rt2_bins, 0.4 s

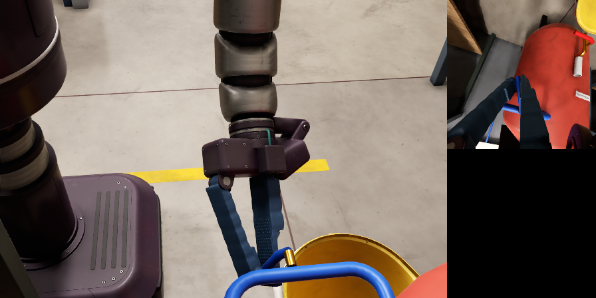R 430 -364 554, 1 -81 -58, 88 29 -38, 13. Camera 323 -684 1126, 10 70 -71, 99 -11 2

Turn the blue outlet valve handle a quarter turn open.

0 116 127 135 110 174 148 235
